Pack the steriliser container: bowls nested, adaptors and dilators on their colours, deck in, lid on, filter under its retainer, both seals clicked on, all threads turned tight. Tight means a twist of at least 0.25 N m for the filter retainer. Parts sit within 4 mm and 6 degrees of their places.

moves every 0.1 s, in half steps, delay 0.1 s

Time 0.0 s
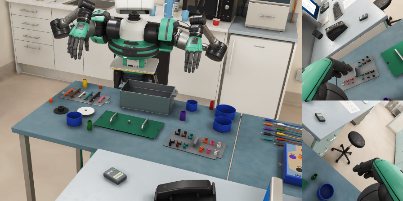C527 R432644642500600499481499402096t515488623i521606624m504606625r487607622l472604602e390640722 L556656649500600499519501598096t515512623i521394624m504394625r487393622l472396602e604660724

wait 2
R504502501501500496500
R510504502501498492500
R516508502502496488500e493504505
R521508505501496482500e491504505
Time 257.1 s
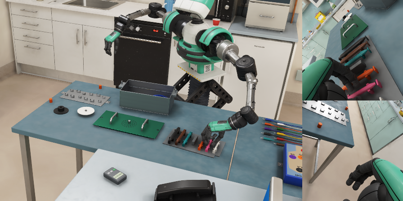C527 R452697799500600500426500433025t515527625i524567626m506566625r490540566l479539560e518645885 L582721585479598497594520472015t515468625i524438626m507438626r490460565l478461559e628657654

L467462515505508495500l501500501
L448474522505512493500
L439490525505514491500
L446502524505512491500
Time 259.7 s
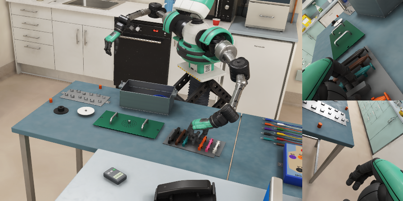C527 R452697799500600500426500432025t515527625i524567626m506566625r490540566l479539560e518645885 L567723592487599506591514461006t515463623i523441625m506442625r490460563l479461557e620659652

Lr500500497
Lr500500497l500500498
Li499513495r500500497l500500498
L500492500
L500486500t503477490i499512496m499512494r500499497l500499498
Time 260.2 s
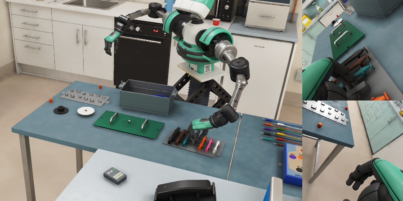C527 R452697799500600500426500433025t515527625i524567626m506566625r490540566l479539560e518645885 L567723592487599506591514461006t515463624i523442625m506442625r490460559l479460554e620659652

L500480500t503478491i498511496m499511495l500499498
L500476502t502479491i498510496
L502478502t502481492m500510495r500499499l500499499
L502482500t502482493i498509497
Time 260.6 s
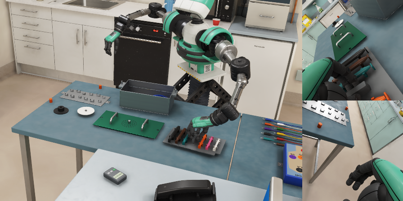C527 R452697799500600500426500433025t515527625i524567626m506566625r490540566l479539560e518645885 L566720592487599506591514461006t515463624i524442625m505441625r490459557l478459552e621658652

Lm500509495r500498499
hold
hold
L500488502
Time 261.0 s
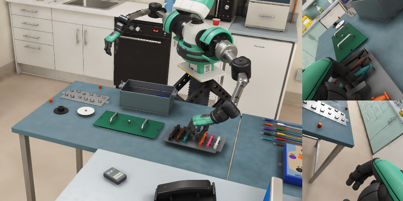C527 R452697799500600500426500433025t515527625i524567626m506566625r490540566l479539560e518645885 L567718592487599506591514461007t515463624i523441625m506441625r490457556l478458551e621658652

L500478502
L502468502
L502462502t502481492i498510496m500510495
L502452502
